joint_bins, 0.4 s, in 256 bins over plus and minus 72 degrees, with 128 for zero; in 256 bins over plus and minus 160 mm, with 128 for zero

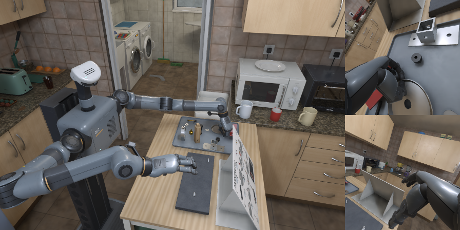R joints 57 104 -38 125 102 -28 34, 579 -202 356, 30 49 -82, 85 25 46, 96, tips 17 -13 122, 29 106 123, 6 107 125, -18 107 121. L joints 52 48 -21 41 67 -75 -49, 676 494 9, -14 19 -97, -79 57 22, 0, tips 17 -37 107, 24 -51 109, 6 -45 64, -14 -43 56. Torso joints 668. Base. Camera 755 -775 1005, -27 78 -56, 95 33 0

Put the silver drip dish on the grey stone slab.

128 128 128 128 128 128 128 255 128 128 128 128 128 128 128 128 128 128 128 128 126 132 129 152 123 114 147 0 128 128 128 128 128 128 128 128 128 128 128 128 128 128 128 128
